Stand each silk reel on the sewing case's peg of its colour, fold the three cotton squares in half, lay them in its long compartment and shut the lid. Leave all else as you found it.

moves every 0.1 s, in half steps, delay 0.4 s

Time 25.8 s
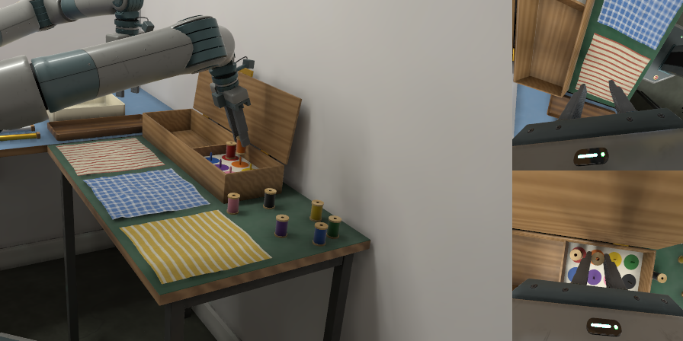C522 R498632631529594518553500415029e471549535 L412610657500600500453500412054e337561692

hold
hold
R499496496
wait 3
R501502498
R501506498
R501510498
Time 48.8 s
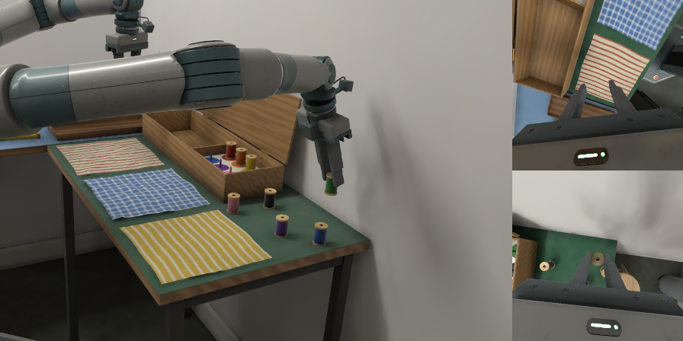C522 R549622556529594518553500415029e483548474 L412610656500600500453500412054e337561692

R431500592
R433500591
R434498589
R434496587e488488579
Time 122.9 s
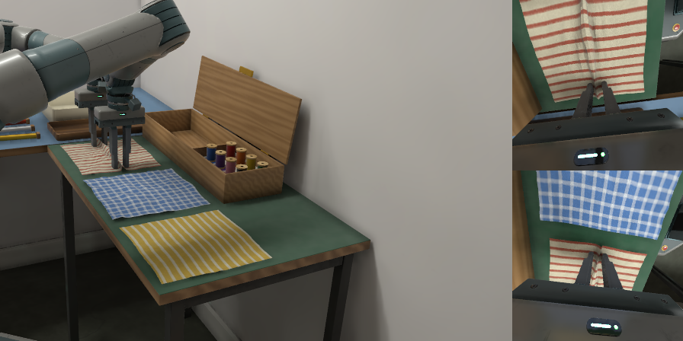C522 R413655627500600500415500447020e450546562 L388655668500600500415500447021e307582694

hold
R500502497500500500496 L500502497500500500497
hold
R500502497500500500497 L499502499500500500497
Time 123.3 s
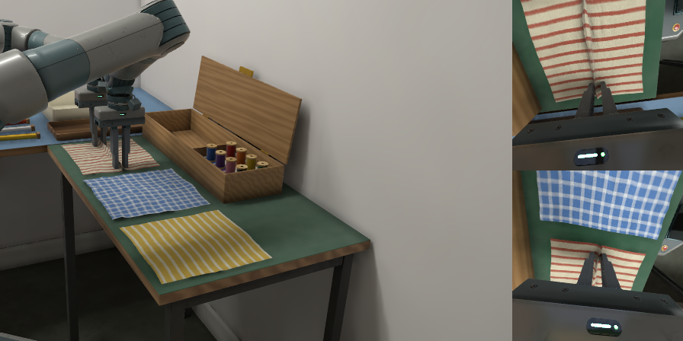C522 R413655627500600500415500447011e450546562 L388655668500600500415500447011e307582694

hold
hold
hold
R500498497 L497496497500500500497
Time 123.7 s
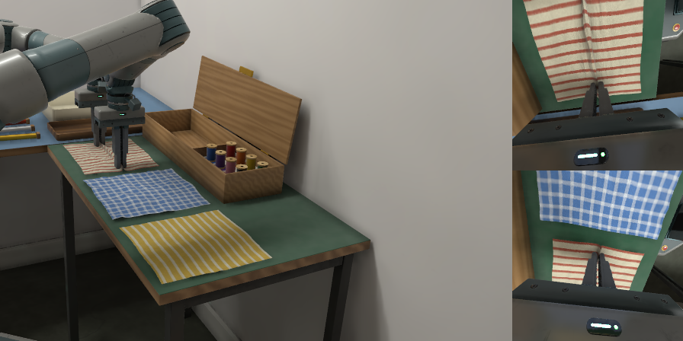C522 R413655627500600500415500447002e450546562 L388655668500600500415500447002e307582694

R500492497500500500504 L497492497
R499484499 L499482499
R497474497 L500474497501500501504
R499466496 L500464497
R500460497 L500458497
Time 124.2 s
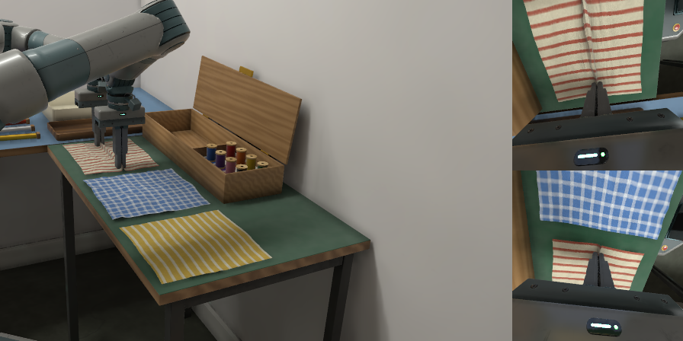C522 R413655627500600500415500447002e450546562 L388655668500600500415500447002e307582694

R500454497 L500454497
R499452499 L497454497500500500500
R500452497 L499452499
R500452497 L499450499
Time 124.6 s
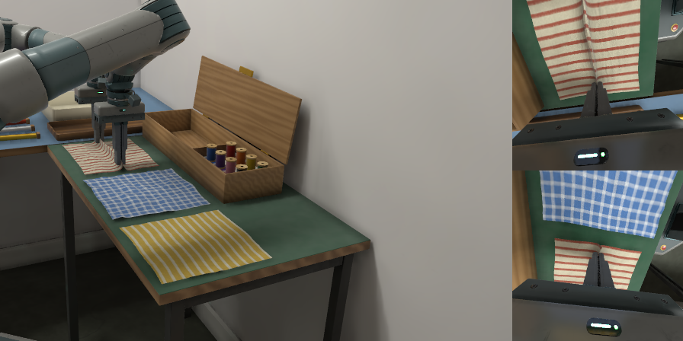C522 R413651627500600500415500447002e450542561 L388651668500600500415500447002e308580695

R500452497 L500450497e503476503
R500450497 L500450497
R500450497 L500450497
R499450499 L500452497
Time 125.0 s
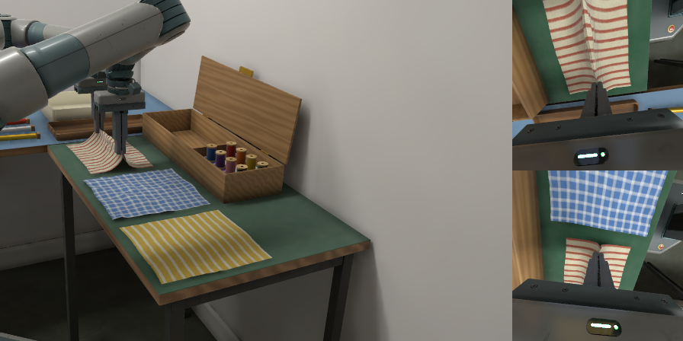C522 R413642627500600500415500447002e450538558 L388642668500600500415500447002e307577695

R499454499e492476494 L499454499
R499458499 L499458499
R500464497 L499462499
R500470497 L499468496
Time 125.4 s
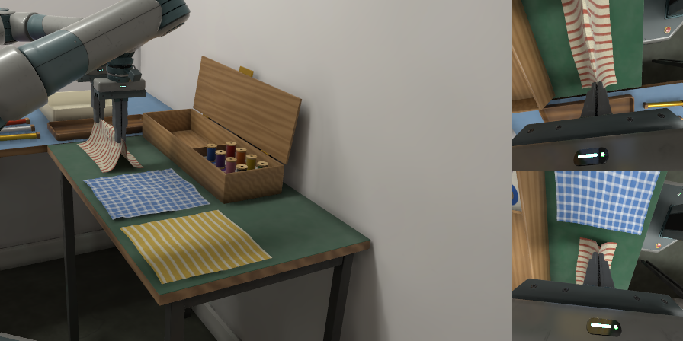C522 R413634627500600500415500447002e449533556 L388634668500600500415500447002e308573695

R500478497 L500476497
R500484497 L500484497
L500490497
hold
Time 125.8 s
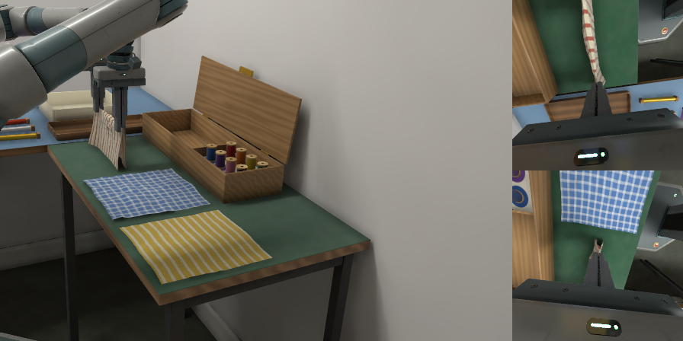C522 R413626627500600500415500447002e448529555 L388626668500600500415500447002e308571695

hold
hold
hold
hold
